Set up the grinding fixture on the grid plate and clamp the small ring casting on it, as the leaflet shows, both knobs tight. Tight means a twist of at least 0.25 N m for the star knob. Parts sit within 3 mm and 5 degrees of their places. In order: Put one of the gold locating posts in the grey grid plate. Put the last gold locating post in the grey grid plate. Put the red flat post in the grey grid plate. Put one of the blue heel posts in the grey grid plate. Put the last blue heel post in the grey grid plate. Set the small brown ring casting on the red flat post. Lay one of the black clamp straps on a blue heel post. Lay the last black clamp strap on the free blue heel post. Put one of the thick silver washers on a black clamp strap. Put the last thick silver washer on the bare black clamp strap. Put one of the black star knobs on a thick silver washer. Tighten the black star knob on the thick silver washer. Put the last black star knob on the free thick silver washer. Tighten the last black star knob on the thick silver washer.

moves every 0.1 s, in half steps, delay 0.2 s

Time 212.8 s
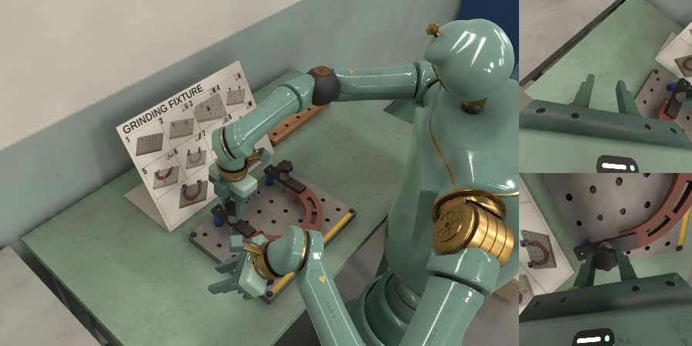C544 R491714438500600499560499420035e541657491 L484705384429569515522501598038e558693319

R501500504498608500500
R501500504498606500500e500474500
R501500504498592500500
R503500504498576500500
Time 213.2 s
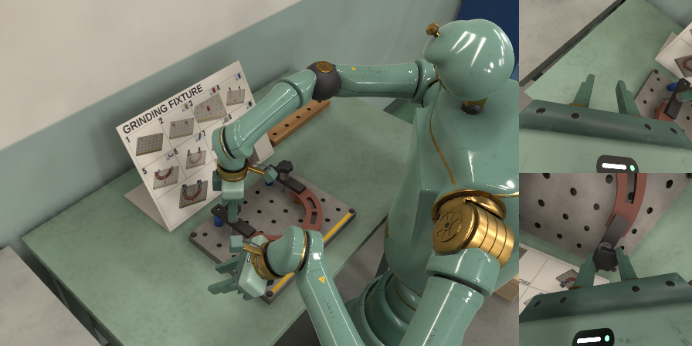C544 R491714438500600499485499401035e541652491 L484705384429569515522501598038e558693319

R503500504498560500500
R503500504498544500500
R503500504498526500500
hold
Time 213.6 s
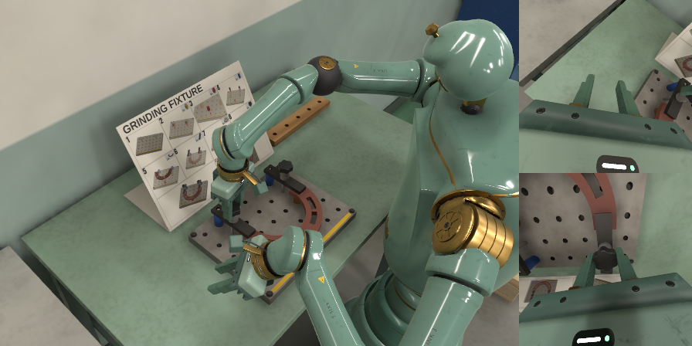C544 R491714438500600499444499417035e541650490 L484705384429569515522501598038e558693319

hold
R501500504498504500514
R501500504498504500513
hold
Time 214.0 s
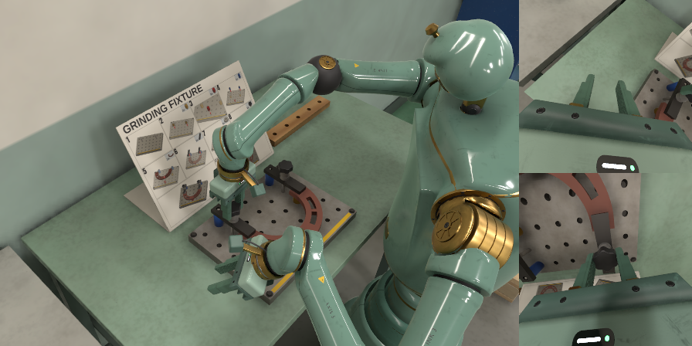C544 R491714438500600498441499419035e541650490 L484705384429569515522501598038e558693319

hold
hold
hold
R502498500
